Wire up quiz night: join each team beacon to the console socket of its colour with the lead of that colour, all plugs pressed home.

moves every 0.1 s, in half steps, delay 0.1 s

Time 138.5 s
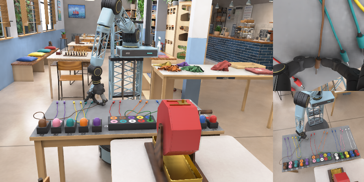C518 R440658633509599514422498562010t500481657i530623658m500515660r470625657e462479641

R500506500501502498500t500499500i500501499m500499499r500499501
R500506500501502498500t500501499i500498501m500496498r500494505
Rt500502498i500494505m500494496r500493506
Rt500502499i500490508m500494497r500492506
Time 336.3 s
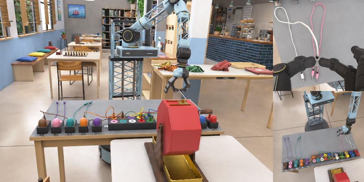C518 R586622621496598483401498510006t500481658i530594676m500511659r470594676e581457696

R460478463484506488500
R463480466485506490500
R465482470485506490500
R469484471485504490500
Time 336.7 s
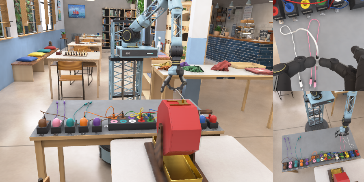C518 R578618613502596472401507514006t500481658i530594676m500511659r470594676e567450688

R468484473487504491500
R470484474487504491500
R471482472484504491500
R465482467481504492500e411486450
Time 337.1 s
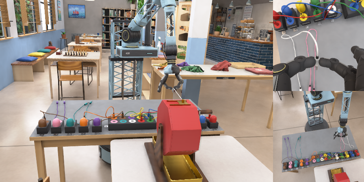C518 R572615608507592462402514516006t500481658i530594676m500511659r470594676e549445678

R466482468481504492500e428490462
R475484473482504493500e445496472
R475486471480504496500e464502477
R470486458473506498500e481510479
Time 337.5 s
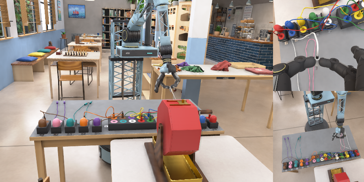C518 R566611602510587451403520516006t500481658i530594676m500511659r470594676e539443673

R471488454470506501500e497516482
R479492460473506503500e512518486
R486494464478506507500e526520491
R489496461475508510500e542526494
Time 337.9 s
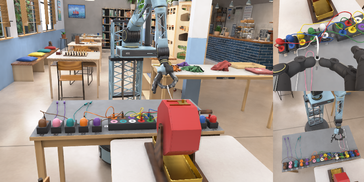C518 R560608593506575435404522516006t500481658i530594676m500511659r470594676e539447669

R489498454474510515500e558536497
R491498452473514516500e572544502
R494498455474514518500
R495500466480514514500
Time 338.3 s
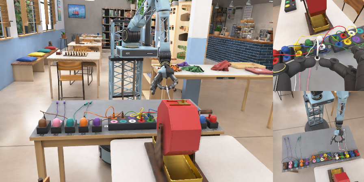C518 R558608584496565424403517519006t500481658i530594676m500511659r470594676e547452668

R495498469483514514500
R493498465483518514500
R496498459480524517500
R497500455480530517500
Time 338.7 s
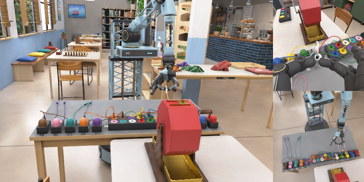C518 R556607577482554418404510527006t500481658i530594676m500511659r470594676e559460668

R498500456483536514500
R497500458484538513500
R497506458484538510500
R497518458485538508500
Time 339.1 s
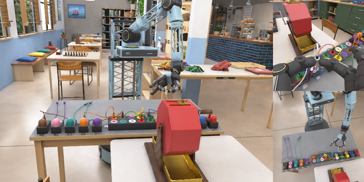C518 R554607567455540420414504550006t500481658i530594676m500511659r470594676e572475667

R498538459489534506500
R499564462492526506500
R499566473495516503500
R499540486496506502500
